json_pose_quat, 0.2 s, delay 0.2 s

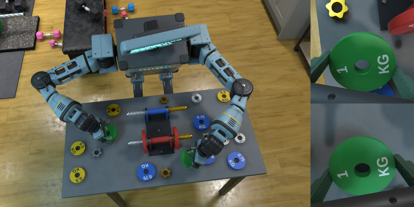R 407 -285 852, -6 38 -92, 97 23 4, 108. L 605 134 881, -6 -36 -93, -94 32 -7, 108. Base. Camera 983 -60 2151, -49 3 -87, 12 99 -2
{"right": {"position": [0.407, -0.285, 0.852], "rotation": [0.142, -0.604, -0.772, -0.135], "gripper": 0.108}, "left": {"position": [0.605, 0.134, 0.881], "rotation": [0.132, 0.566, -0.803, 0.134], "gripper": 0.108}, "base": [0.000, 0.000, 0.000]}

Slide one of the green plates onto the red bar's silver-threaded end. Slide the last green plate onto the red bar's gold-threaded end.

{"right": {"position": [0.427, -0.265, 0.865], "rotation": [0.242, -0.598, -0.726, -0.238], "gripper": 0.098}, "left": {"position": [0.581, 0.160, 0.911], "rotation": [0.235, 0.569, -0.751, 0.239], "gripper": 0.098}}
